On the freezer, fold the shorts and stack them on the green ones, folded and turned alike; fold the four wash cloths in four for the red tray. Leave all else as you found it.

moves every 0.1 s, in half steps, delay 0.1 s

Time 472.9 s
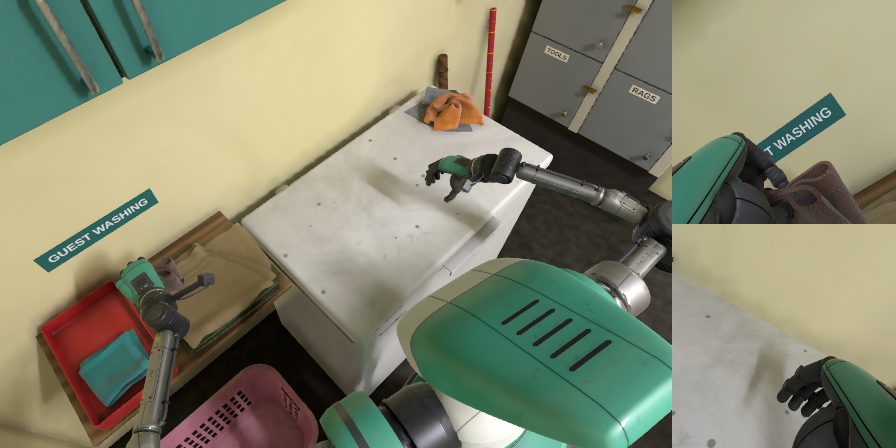C556 R561729435480598503442486580050t515514625i521579625m504579625r487580622l472582609e657685368 L387714368465584542558554439000t511459621i517441624m507455563r490457556l478458551e432674249

hold
hold
hold
hold
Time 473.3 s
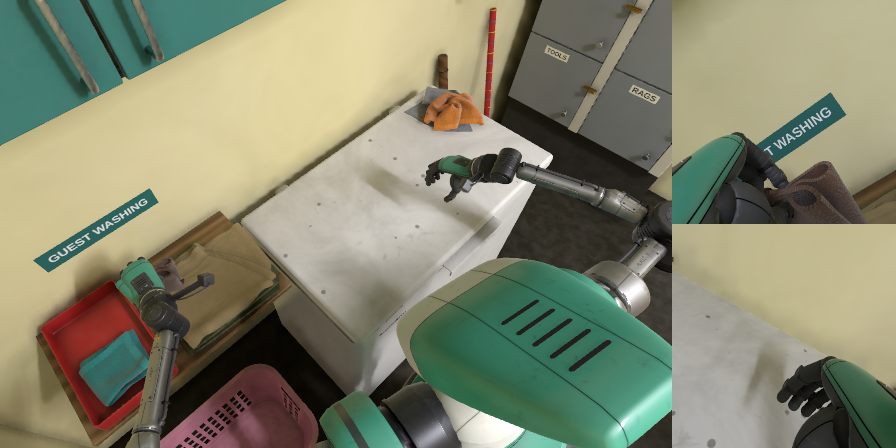C556 R561729435480598503442486580050t515514625i521579625m504579625r487580622l472582609e657685368 L387714368465584542558554439000t511459621i517441624m507455563r490457556l478458551e432674249

hold
hold
hold
hold
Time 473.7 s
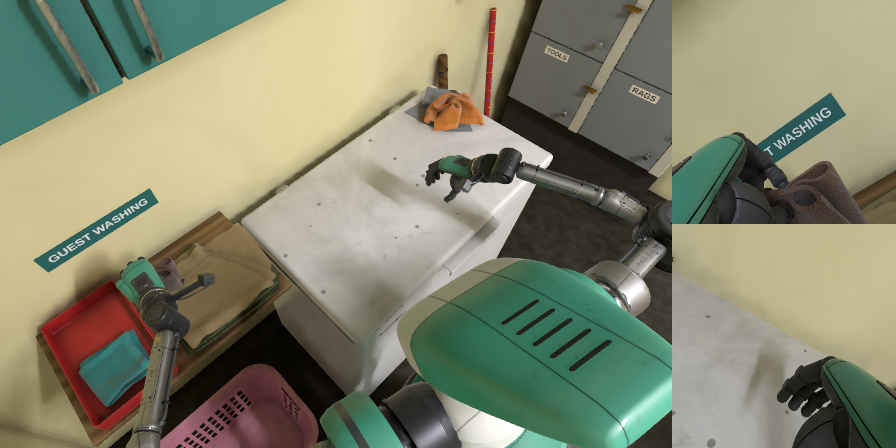C556 R561729435480598503442486580050t515514625i521579625m504579625r487580622l472582609e657685368 L387714368465584542558554439000t511459621i517441624m507455563r490457556l478458551e432674249

hold
hold
hold
hold
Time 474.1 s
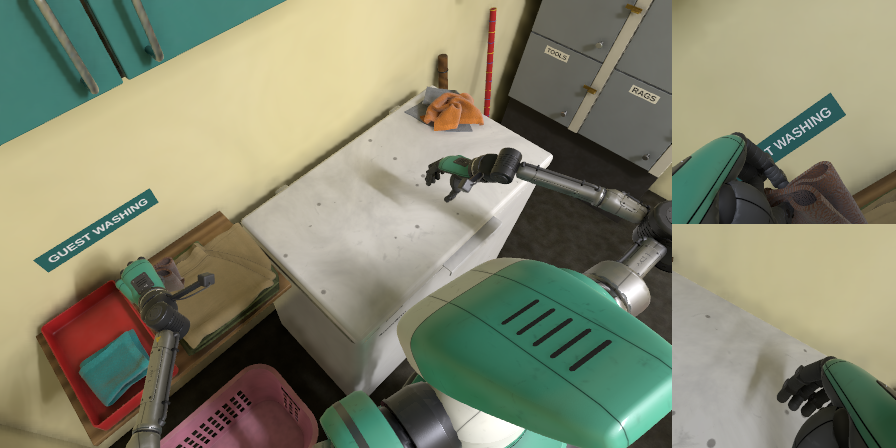C556 R561729435480598503442486580050t515514625i521579625m504579625r487580622l472582609e657685368 L387714368465584542558554439000t511459621i517441624m507455563r490457556l478458551e432674249

hold
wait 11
L498498499
L492496493500498500500
L480494486500496500500
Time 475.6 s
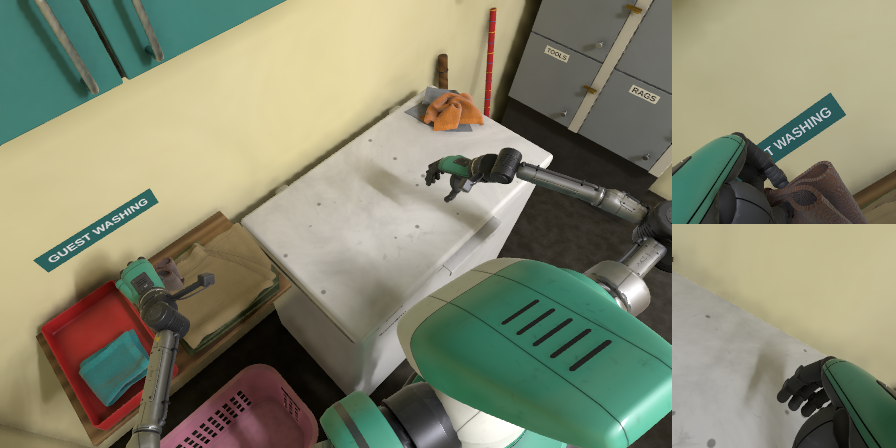C556 R561729435480598503442486580050t515514625i521579625m504579625r487580622l472582609e657685368 L387714368465584542558554439000t511459621i517441624m507455563r490457556l478458551e433675249

L468492476500494500500
L457488467500492500500
L449484460500490500500e507504481
L441484451500490500500e507504481
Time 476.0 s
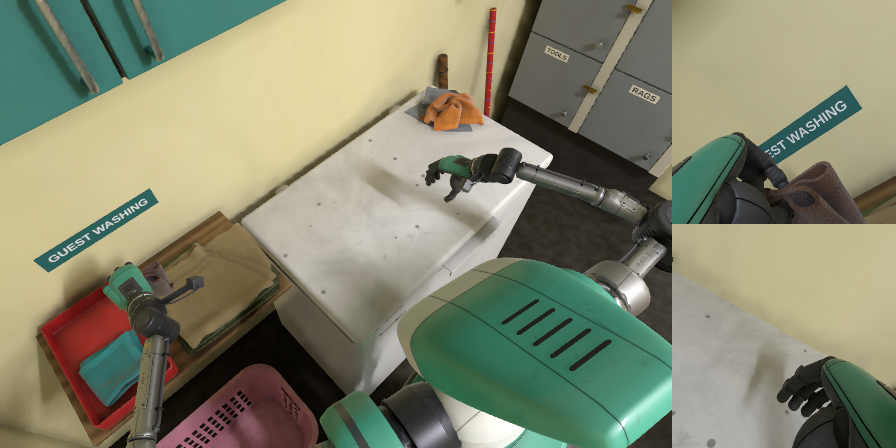C556 R561729435480598503442486580050t515514625i521579625m504579625r487580622l472582609e657685368 L379712362463584540561554442000t511459621i517441624m507455563r490457556l478458551e433676246

L436486443502488501500e509514473
L432490439501486503500e510516476
L432494434499486502500e509524477
L432496434500488500500e506534478
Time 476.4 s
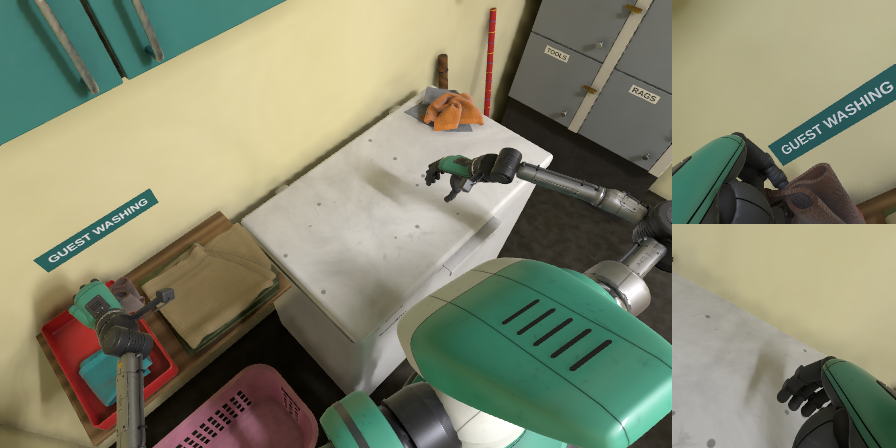C556 R561729435480598503442486580050t515514625i521579625m504579625r487580622l472582609e657685368 L364710349459583537566555449000t510459621i517441624m507455563r490457556l478458551e435680240

L437504437500490500500
L444512441499490502500e506544485
Re500504500 L444522446499492502500e505556491
L445534456e501540503
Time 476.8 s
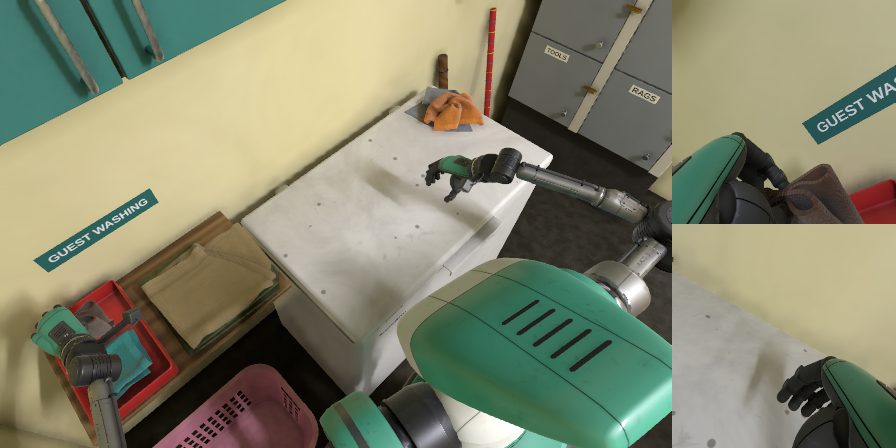C556 R561729435480598503442486580050t515514625i521579625m504579625r487580622l472582609e657686368 L351711336456584533570555454000t510459621i517441624m507455563r490457556l478458551e436689237

L456530476502500501500t510466481e500528507
L472528493502502501500
L485524510500504500500
L489520522499506502500i507538477e495532525
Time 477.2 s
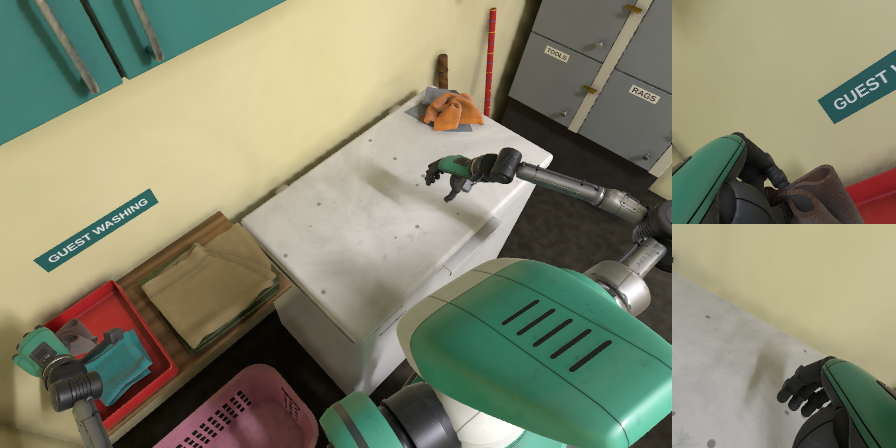C556 R561729435480598503442486580050t515514625i521579625m504579625r487580622l472582609e657685368 L343718331457583534570555454000t510459621i517441624m507455563r490457556l478458551e436696240

L491516532501508503500e491526532
L494510538502510501500e491524534
L498506543500512500500e492520537
L501500545500512500500e492514537
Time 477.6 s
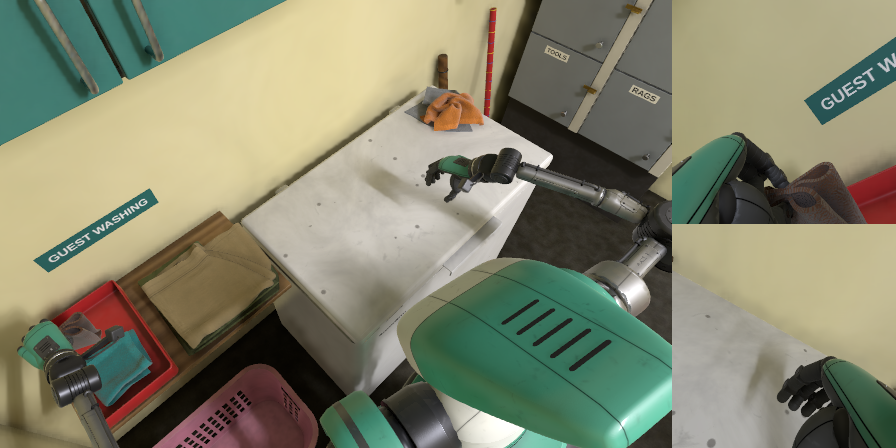C556 R561729435481598503442486580050t515514625i521579625m504579625r487580622l472582609e657685368 L341722338459583537566555449000t510459621i517441624m507455563r490457556l478458551e434701247

L501494545502510501500e492508537
L504492544502510501500e490504536
L503488541502510501500e492500533
L504488537499508502500i508539477e493500531
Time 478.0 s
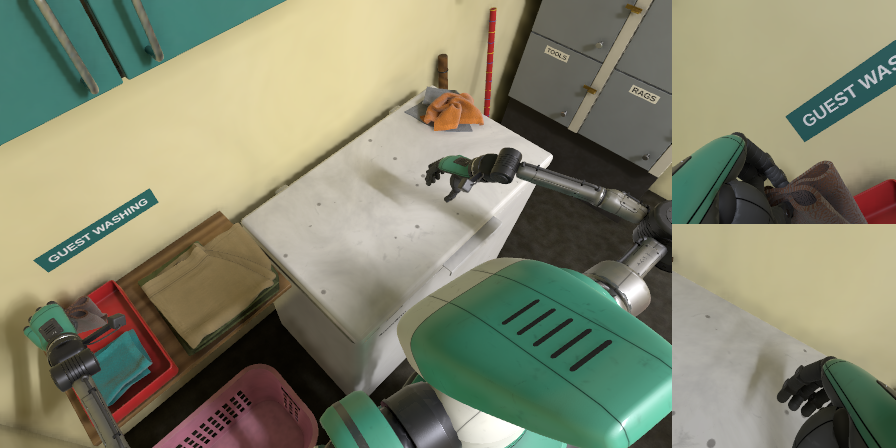C556 R561729435481598503442486580050t515514625i521579625m504579625r487580622l472582609e657685368 L342721348462583540562556444000t510459621i517441624m507455563r490457556l478458551e432702255

L504486533500506500500e495498527
L504488525500506500500e497498521
L503492518e498500515
L501494510502502501500e499498506
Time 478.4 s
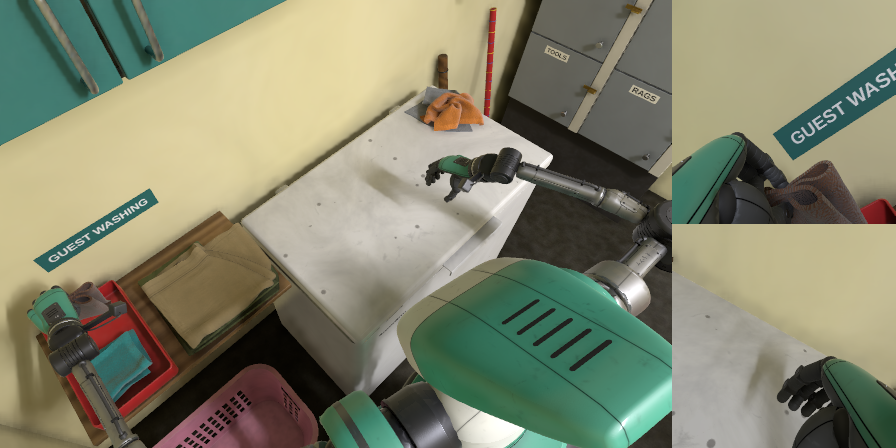C556 R561729435481598503442486580050t515514625i521579625m504579625r487580622l472582609e657685368 L342718355463583542559556441000t510459621i516441625m507455563r490457556l478458551e432702260

hold
hold
hold
L498500499
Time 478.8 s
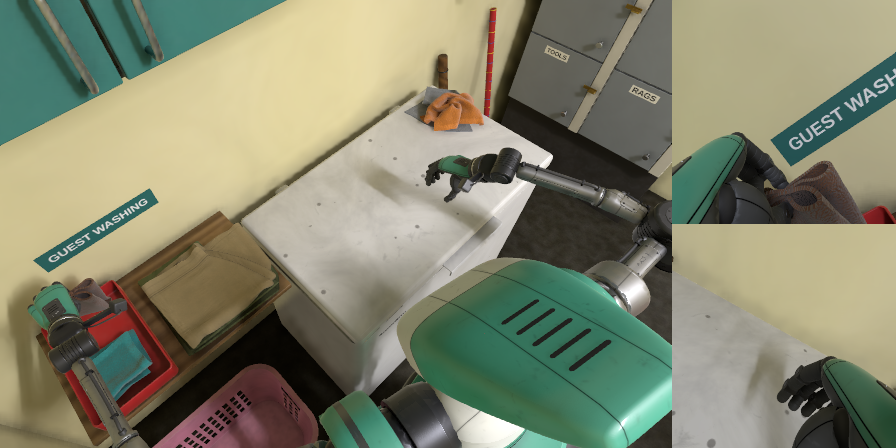C556 R561729435481598503442486580050t515514625i521579625m504579625r487580622l472582609e657685368 L342718356463583543559556442000t510459621i516441625m507455563r490457556l478458551e431701260

L484510504
L467522508502500504500
L461530511
L464530509502498504500
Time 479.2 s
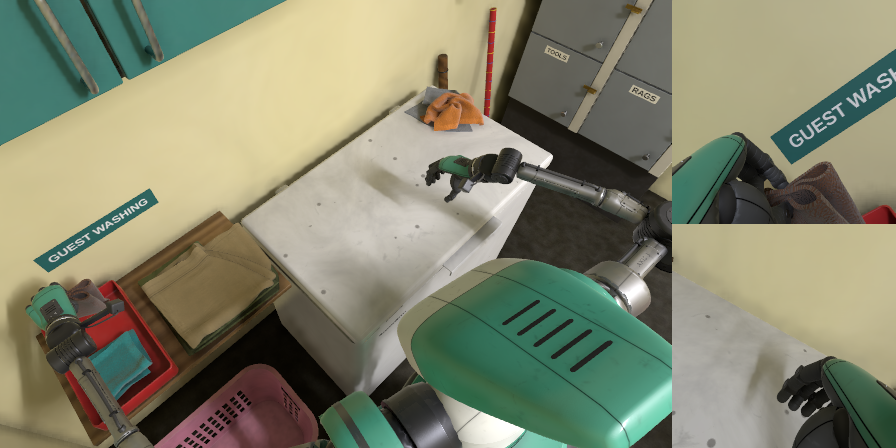C556 R561729435480598503442486580050t515514625i521579625m504579625r487580622l472582609e657685368 L338721357462582544558558442000t510459621i516441625m507455563r490457556l478458551e431704267

L470530508502498504500
L474530505502498504500
L479532504t510466480
L485534502
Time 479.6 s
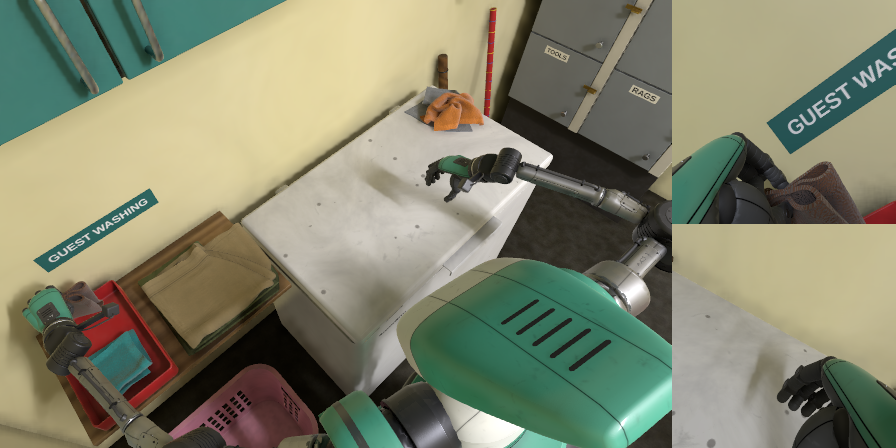C556 R561729435481598503442486580050t515514625i521579625m504579625r487580622l472582609e657685368 L331728358461580545557559443000t510459621i516441625m507455563r490457556l478458551e432706276

L490536501
L496538500
L497540498
L498540499
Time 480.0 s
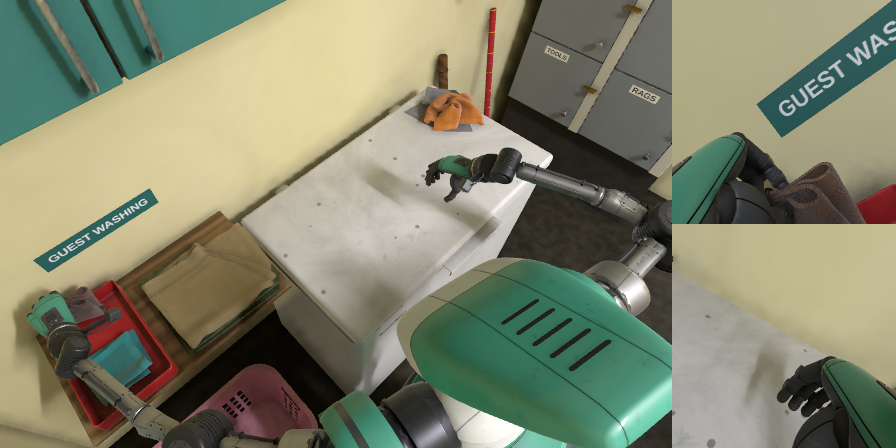C556 R561729435481598503442486580050t515514625i521579625m504579625r487580622l472582609e657685368 L330736359461580545557560444000t510459621i516441625m507455563r490457556l478458551e434708282

L503536495
L506532490
L513528482498500499500
L518528478497502498500
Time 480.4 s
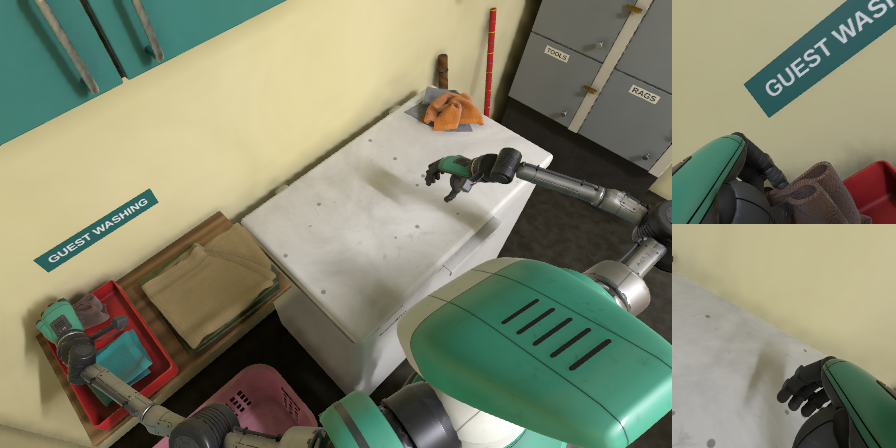C556 R561729435480598503442486580050t515514625i521579625m504579625r487580622l472582609e657685368 L330744357461580545557560444000t510459621i516441625m507455563r490457556l478458551e435712280

L518526478498502496500
L517526480498502496500
L515526483498502496500
L513526487496502495500
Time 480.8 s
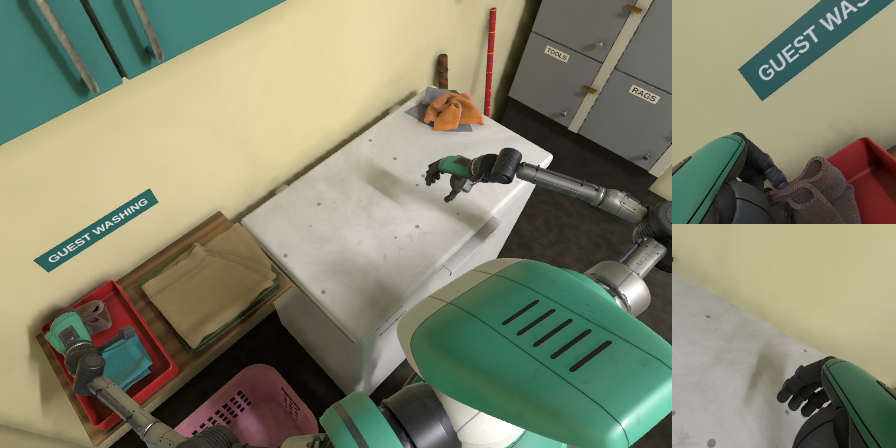C556 R561729435480598503442486580050t515514625i521579625m504579625r487580622l472582609e657685368 L334750353463582543558557442000t510459621i516441625m507455563r490457556l478458551e436715273

L510524487494500494500
L509526489494500494500
L508524491494500494500
L507522492494500494500t510465480
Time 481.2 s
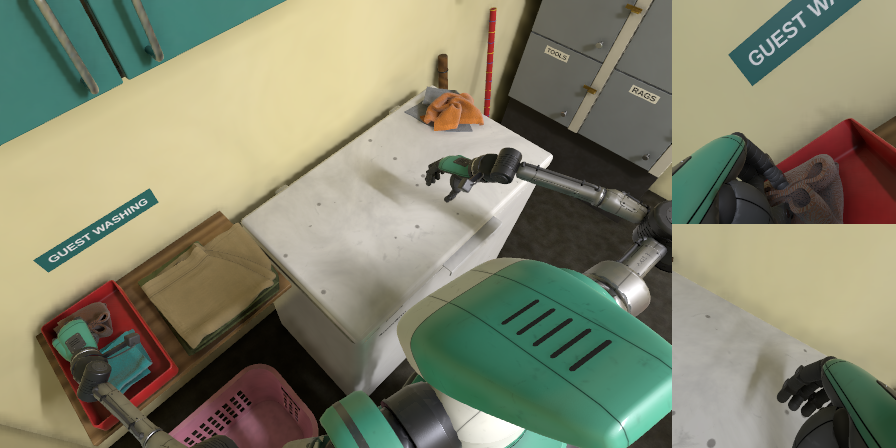C556 R561729435480598503442486580050t515514625i521579625m504579625r487580622l472582609e657685368 L336756350466585540560553440000t510459622i516441625m507455563r490457556l478458551e436716271

L503514495
hold
hold
hold
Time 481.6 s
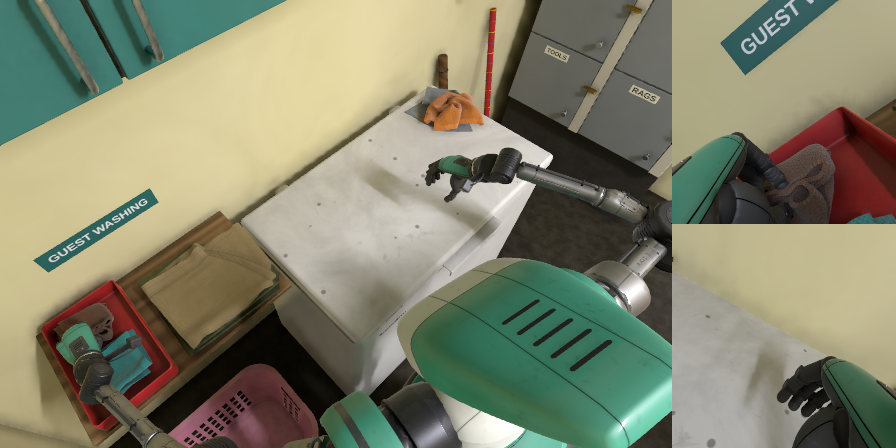C556 R561729435480598503442486580050t515514625i521579625m504579625r487580622l472582609e657685368 L337758349468586539561550439000t510459622i516441625m507455563r490457556l478458551e436716271

hold
L507502504
L512504507502500504500
L511504509
L508502507503502502500t510468482i508537479
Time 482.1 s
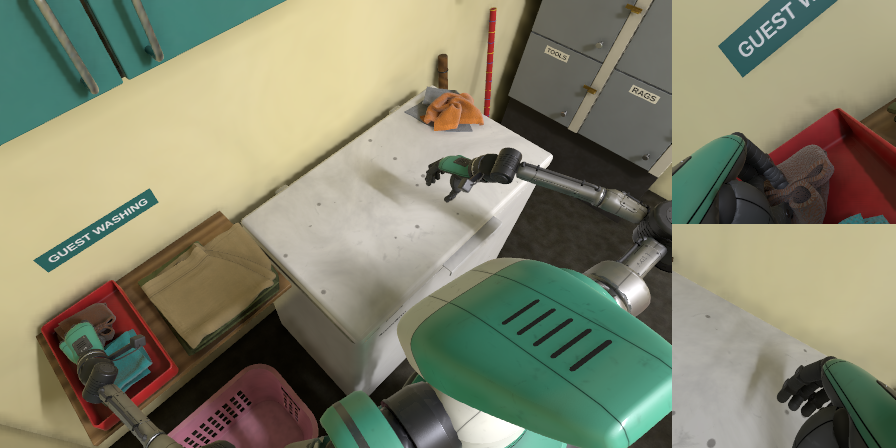C556 R561729435480598503442486580050t515514625i521579625m504579625r487580622l472582609e657685368 L338758350466585539560552439000t510459622i516441625m507455563r490457556l478458551e436717269

L504502505t509474488i506531485
L500500504t508478491i505528488
L496496502t507484494i504521492m500500502r500501502l500501501
L495494501t506497499i501508497m500500504r500501504l501502503
